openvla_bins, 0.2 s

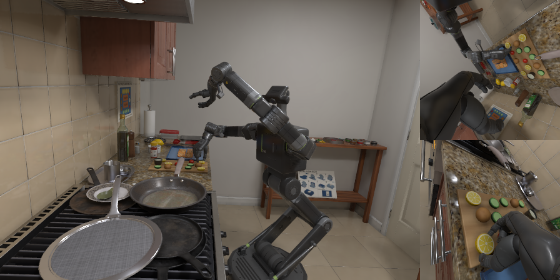R -58 131 1597, -6 97 21, -63 13 -76, 26, tips 15 17 124, 15 72 125, 7 44 70, -10 40 61, -21 39 56. L -67 -192 1259, -87 27 41, -49 -35 -80, 66, tips 15 -6 124, 24 -88 125, 6 -87 126, -10 -40 66, -22 -39 60. Base. Camera 1417, 6 -97 -22

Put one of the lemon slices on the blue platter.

128 127 127 128 128 128 28 128 128 128 128 128 128 128 128 126 128 128 127 128 128 127 128 128 128 128 128 128 177 128 128 128 128 128 128 128 128 128 128 128 128 128 128 128 128 128 128
